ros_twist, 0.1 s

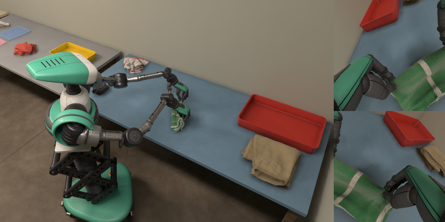R 641 60 94, -2 10 -99, 99 -11 -4, 2, tips 18 40 124, 22 58 127, 5 57 126, -13 49 122, -28 50 109. L 670 229 92, -5 -9 -99, -98 22 3, 3, tips 17 -34 125, 22 -52 126, 5 -53 126, -13 -47 122, -28 -49 109. Base. Camera 377 -1138 1296, 10 72 -68, 99 -16 -3

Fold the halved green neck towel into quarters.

right_twist: {linear: {x: 0.068, y: -0.011, z: -0.049}, angular: {x: 0.02, y: -0.04, z: 0.01}}
right_gripper: {position: 0.000}
right_thumb: {thumb_x: 0.000, thumb_y: 0.000, thumb_z: 0.000}
right_index: {index_x: 0.000, index_y: 0.000, index_z: 0.000}
right_middle: {middle_x: 0.000, middle_y: 0.000, middle_z: 0.000}
right_ring: {ring_x: 0.000, ring_y: 0.000, ring_z: 0.000}
right_little: {little_x: 0.000, little_y: 0.000, little_z: 0.000}
left_twist: {linear: {x: 0.071, y: -0.011, z: -0.049}, angular: {x: 0.00, y: 0.00, z: 0.00}}
left_gripper: {position: 0.000}
left_thumb: {thumb_x: 0.000, thumb_y: 0.000, thumb_z: 0.000}
left_index: {index_x: 0.000, index_y: 0.000, index_z: 0.000}
left_middle: {middle_x: 0.000, middle_y: 0.000, middle_z: 0.000}
left_ring: {ring_x: 0.000, ring_y: 0.000, ring_z: 0.000}
left_little: {little_x: 0.000, little_y: 0.000, little_z: 0.000}
cmd_vel: {linear: {x: 0.000, y: 0.000}, angular: {z: 0.00}}
